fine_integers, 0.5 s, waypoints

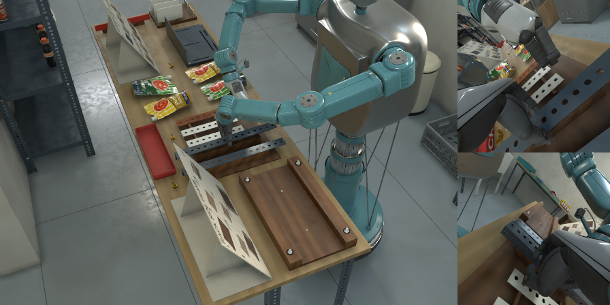R 449 -99 948, 0 3 -100, 0 100 3, 5, tips 18 33 107, 18 62 108, 6 44 74. L 540 -42 915, 0 11 -99, -1 99 11, 33, tips 13 -2 125, 19 -51 124, 7 -51 124. Base. Camera 997 1253 2178, -24 -67 -70, -93 37 -3
44870,-9915,94835,66,-31401,-436,458,1776,3303,10658,1830,6153,10820,644,4368,7418,53953,-4156,91550,188,-31352,-1705,3326,1282,-250,12506,1869,-5063,12407,668,-5088,12379,0,0,0

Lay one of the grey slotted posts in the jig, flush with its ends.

44817,-9914,94817,64,-31400,-436,476,1771,3237,10585,1876,6148,10812,642,4392,7352,53803,-4008,94131,39,-31344,-1703,1798,1295,-2338,12515,1928,-4029,11942,485,-4065,11785,-4,4,0
